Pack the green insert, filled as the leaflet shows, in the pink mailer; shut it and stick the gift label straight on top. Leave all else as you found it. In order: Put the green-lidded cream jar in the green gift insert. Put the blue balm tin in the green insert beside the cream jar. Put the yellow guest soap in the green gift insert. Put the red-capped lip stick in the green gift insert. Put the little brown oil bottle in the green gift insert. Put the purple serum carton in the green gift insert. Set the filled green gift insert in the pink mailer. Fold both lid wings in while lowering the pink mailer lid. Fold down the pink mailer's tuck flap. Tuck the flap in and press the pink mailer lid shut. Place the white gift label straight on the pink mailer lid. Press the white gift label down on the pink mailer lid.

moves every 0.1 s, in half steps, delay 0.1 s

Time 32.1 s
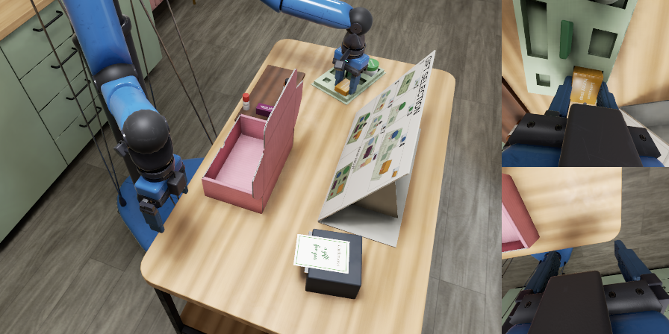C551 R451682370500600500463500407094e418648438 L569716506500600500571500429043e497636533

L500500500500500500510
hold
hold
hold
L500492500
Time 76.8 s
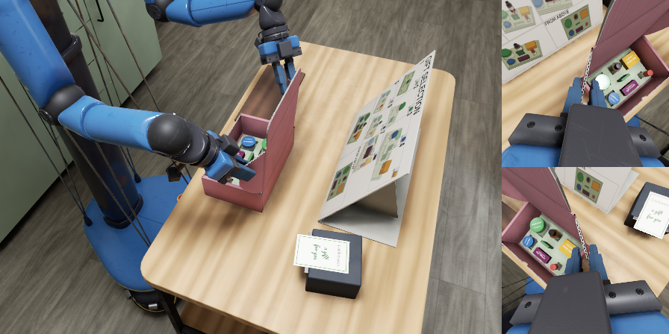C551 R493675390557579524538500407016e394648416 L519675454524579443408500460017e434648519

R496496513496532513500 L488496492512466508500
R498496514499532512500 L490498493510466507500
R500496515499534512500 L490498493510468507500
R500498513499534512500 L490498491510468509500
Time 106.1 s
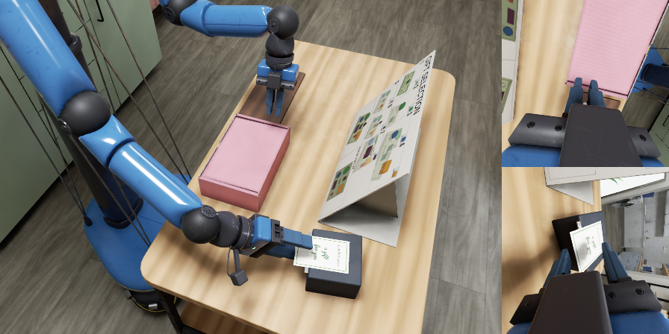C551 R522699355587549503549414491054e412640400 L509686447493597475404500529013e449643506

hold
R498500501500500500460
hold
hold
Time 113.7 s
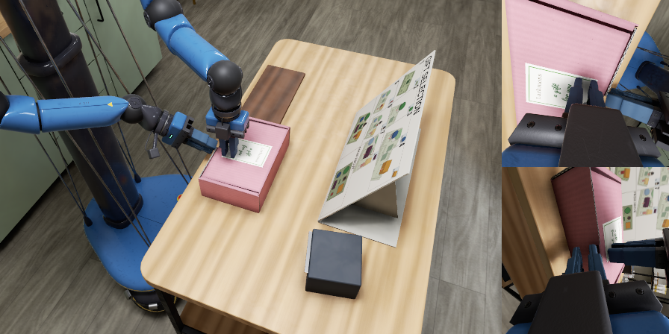C551 R469707437585551487548414481014e354644411 L480702426499600493404501529013e439643498

hold
L506504500
L518490503
L544482505
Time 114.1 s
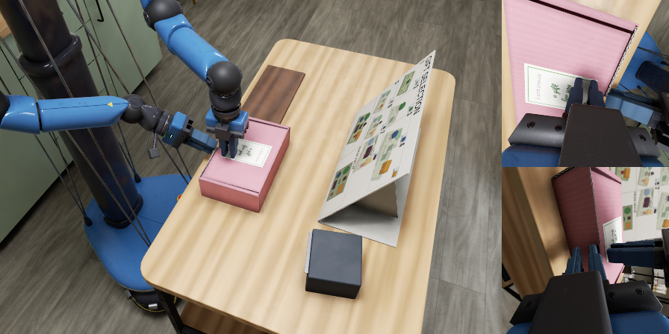C551 R469707437585551487548414481014e354644411 L480702426499600493404501529013e439643497

L572486502
L584494504
L578498504
L555504504
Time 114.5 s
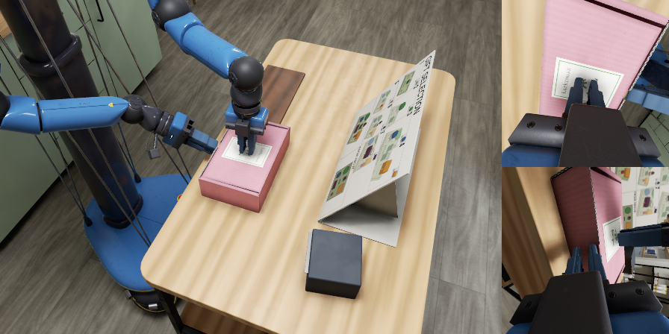C551 R469707436585551487548414481014e354644411 L494699427498600493404500529013e446640494

L526514503
L498516508
L473508513
L455510520
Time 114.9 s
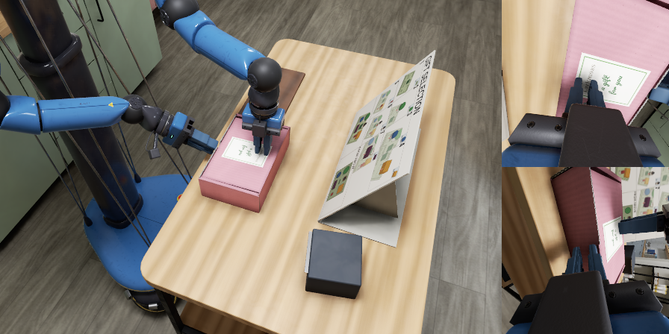C551 R469707436585551487548414481014e354644411 L501701427498600493404500529014e450638492

L448510522
L446510522
L444510521
L448510522
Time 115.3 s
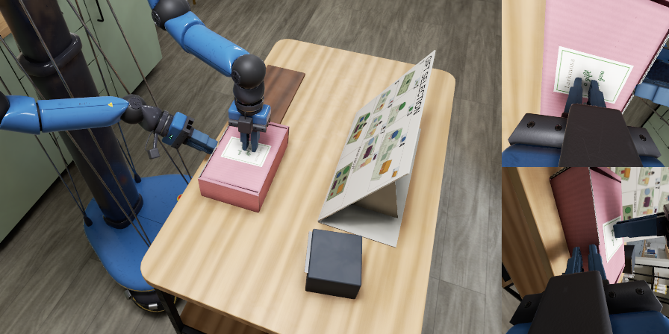C551 R469707436585551487548414481014e354644411 L492701431499600493404501529014e443642498

L450510521
L462502516
L481492509
L493486502
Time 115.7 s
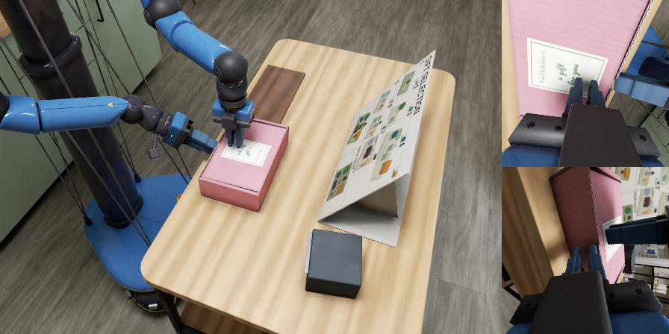C551 R469707436585551487548414481014e354644411 L483702435499600493404501529013e437645504

L500490500
hold
hold
hold
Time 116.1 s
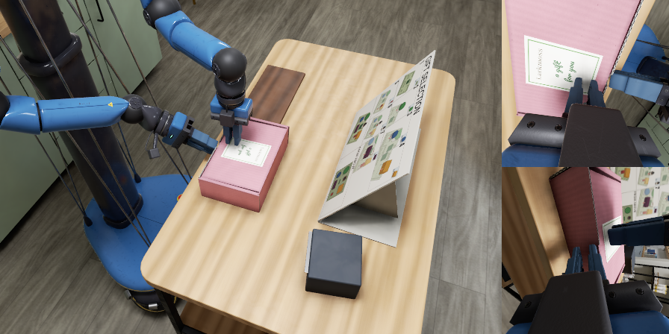C551 R469707436585551487548414481014e354644411 L482700435498600493404500529013e436645504

R485482500500500500540 L501476504500500500540
R468462497500500500540 L504454509500500500540
R453452482500500500540 L509446526500500500540
R448450470500500500540 L514448539500500500540
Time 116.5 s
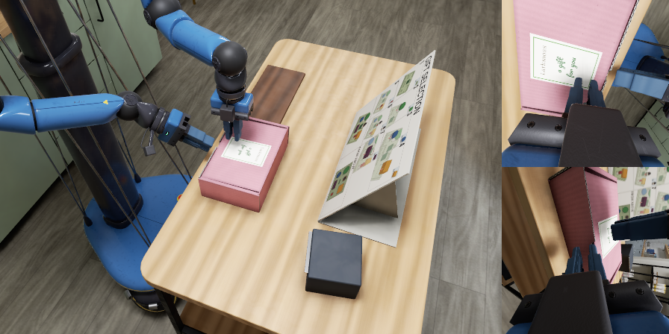C551 R466703436585551487548414481014e351642408 L483695436498600493404500529013e437646504

R454458472500500500540 L512456539500500500540
R468468480500500500540 L508470529502500501530
R484484489500500500540 L506486516
R497496495500500500540 L505496506
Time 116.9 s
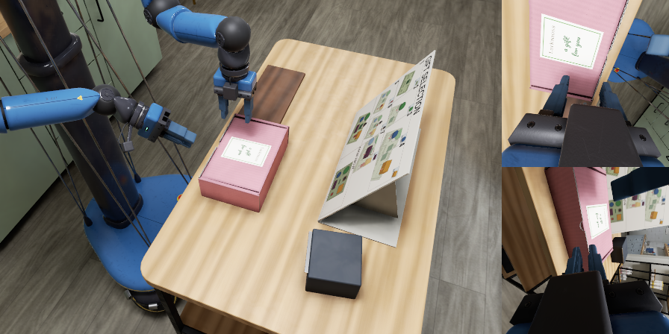C551 R456694431585551487549415481018e340636403 L485685444498600493404500529053e436646507

R502500499501500498531
hold
hold
hold
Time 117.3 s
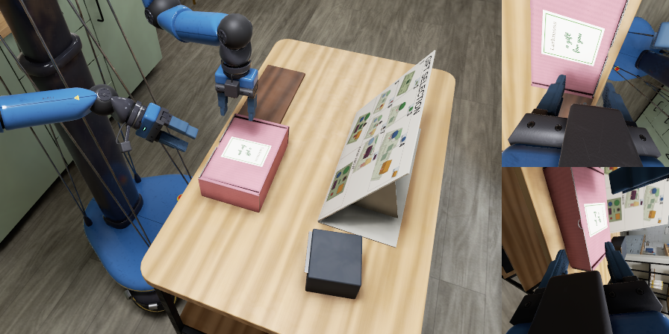C551 R456693430585551488548414481063e339636403 L486685445498600493404500529064e436646507

hold
hold
hold
hold
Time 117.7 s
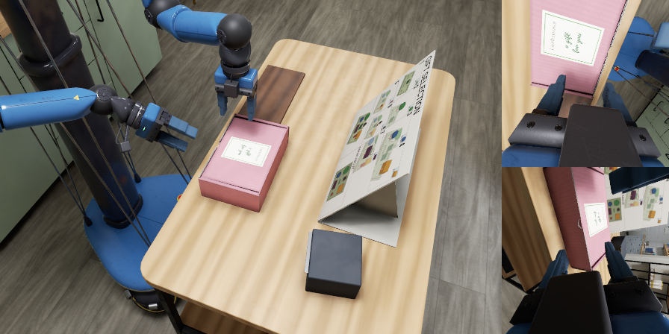C551 R456693430585551488548414481063e339636403 L486685445498600493404500529064e436646507

hold
hold
hold
hold
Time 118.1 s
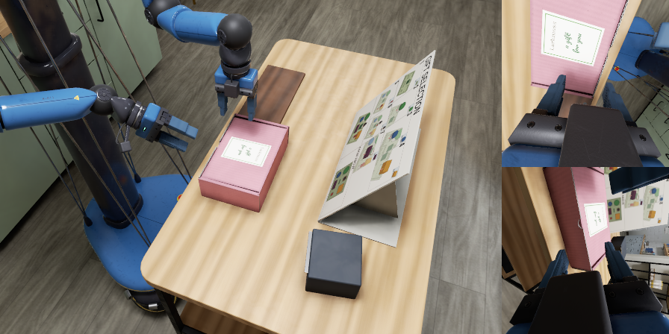C551 R456693430585551488548414481063e339636403 L486685445498600493404500529064e436646507

hold
hold
hold
hold
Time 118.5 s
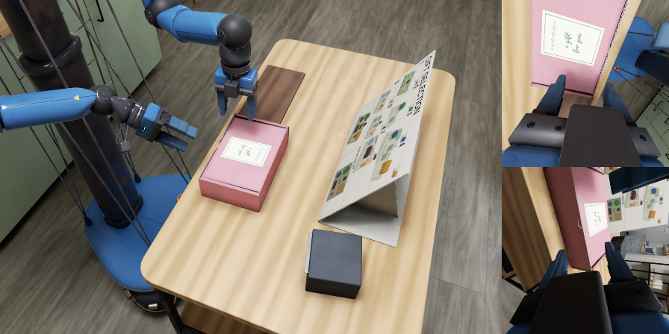C551 R456693430585551488548414481063e339636403 L486685445498600493404500529064e436646507

done
